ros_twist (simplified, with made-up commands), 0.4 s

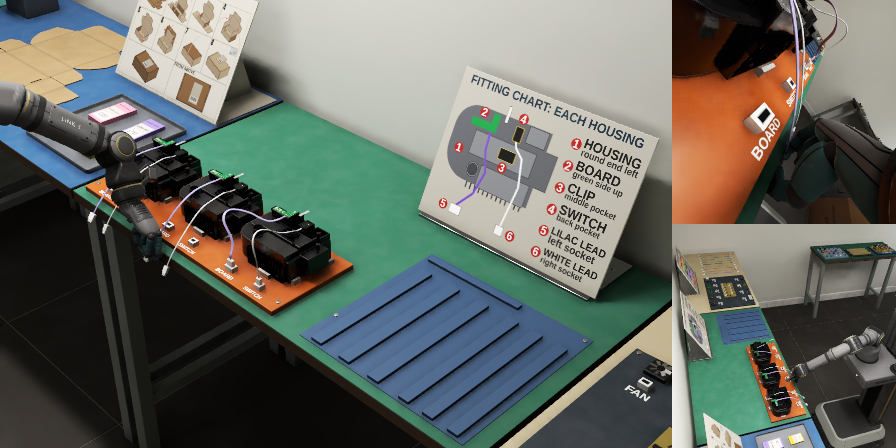R 513 -32 -21, -15 3 -99, -7 -100 -2, 5, tips 15 26 90, 15 49 92, 5 37 55. Base. Camera -292 -1432 1079, 57 61 -55, 73 -69 -1

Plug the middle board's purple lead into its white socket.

twist: {linear: {x: 0.001, y: 0.001, z: 0.060}, angular: {x: -0.09, y: -0.43, z: 0.10}}
gripper: {position: 0.000}
thumb: {thumb_x: 0.000, thumb_y: 0.007, thumb_z: -0.005}
index: {index_x: 0.002, index_y: -0.005, index_z: -0.003}
middle: {middle_x: 0.000, middle_y: 0.003, middle_z: -0.004}
cmd_vel: {linear: {x: 0.000, y: 0.000}, angular: {z: 0.000}}
